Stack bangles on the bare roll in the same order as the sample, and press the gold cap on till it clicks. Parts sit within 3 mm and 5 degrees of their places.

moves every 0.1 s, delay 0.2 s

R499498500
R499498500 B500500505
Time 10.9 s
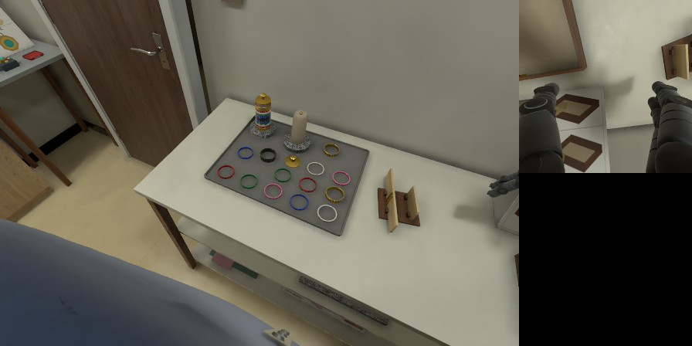C550 R670632333500600500423500564152t500408677i515590678m485590678e677511230

B500500516
B500500532
R498499501 B500500547
B500500559
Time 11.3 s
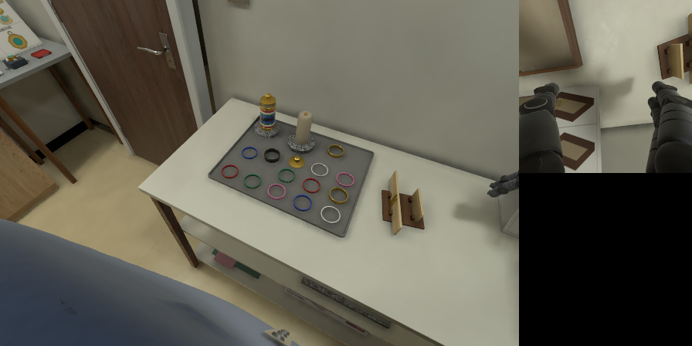C550 R670631333499600500423500564152t500408677i515590678m485590678e677512228

B500500568
B500500572
B500500572
B500500567
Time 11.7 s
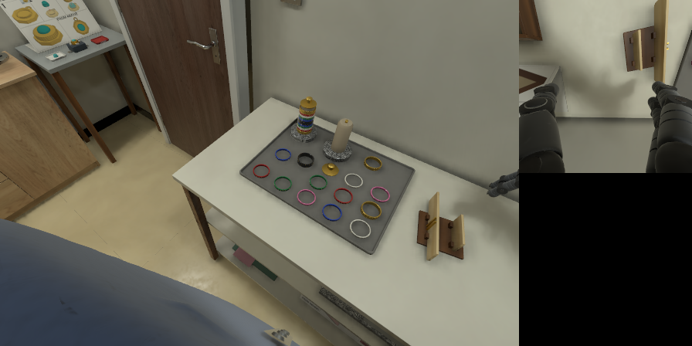C550 R670632333499600500423500564152t500408677i515590678m485590678e677512225

B500500558
B500500545
B500500530
B500500514
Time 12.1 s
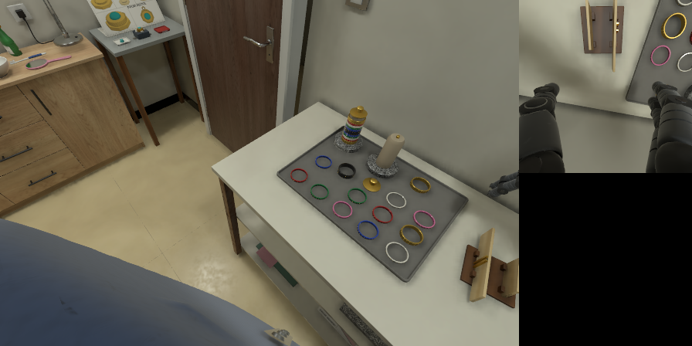C550 R670632333500600499423500564152t500408677i515590678m485590678e678511227

hold
hold
hold
hold
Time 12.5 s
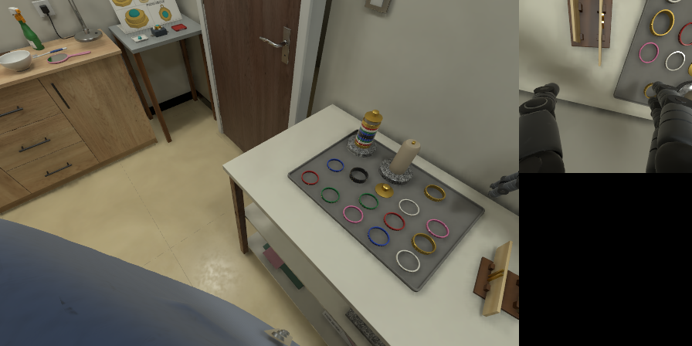C550 R670631333500600499423500564152t500408677i515590678m485590678e677511230

R498498501 B500500500
R495496503
R489494507500499500500
R481490513501498500500e495495513
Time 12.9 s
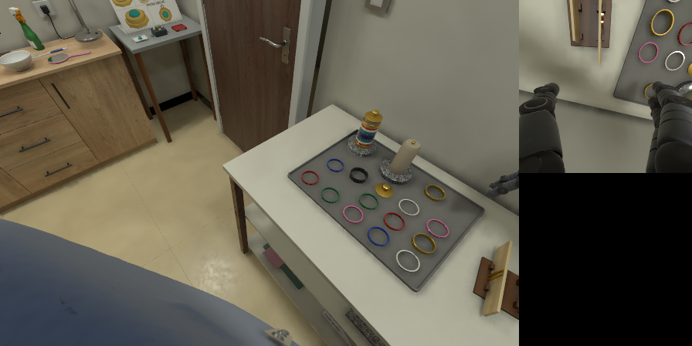C550 R670631333500600500423500564152t500408677i515590678m485590678e677511230

R473487518501497500500e492490517
R466483522502497500500e490488521
R459482525502496500500e488487524
R454480527502495500500e485485528
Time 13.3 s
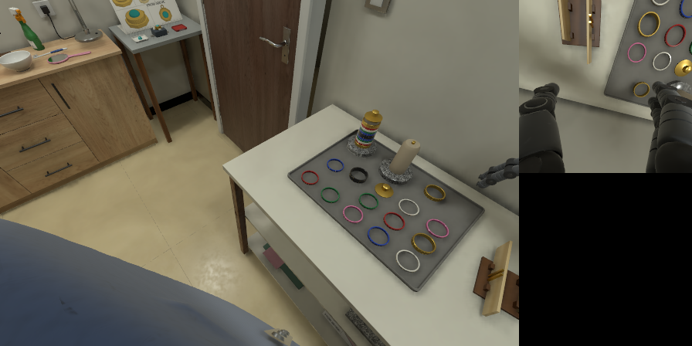C550 R662628339500600501421499561152t500408677i515590678m485590678e675508235

R448480527501495500500e482483530
R443479525501495501500e480481531
R440480523501494501500e478481531
R439480521501494501500e476480531
